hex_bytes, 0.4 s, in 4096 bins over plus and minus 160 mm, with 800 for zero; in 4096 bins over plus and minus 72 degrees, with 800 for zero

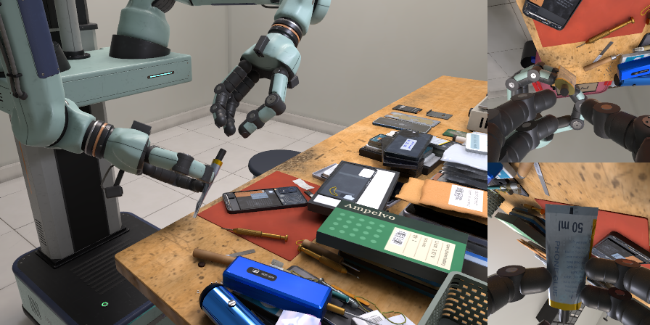R -56 309 619, 93 37 1, -21 50 84, 29, tips 0 -28 160, 15 25 160, -15 23 160. L -10 224 667, -45 70 -55, 73 -6 -68, 24, tips 0 24 177, 15 -22 178, -15 -23 178. Camera 399, 0 41 91, 100 -1 0

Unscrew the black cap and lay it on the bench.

800800800800800800E7A8008008008008008008008008007F27F79D280980A7FAD76800800800800800800800800800
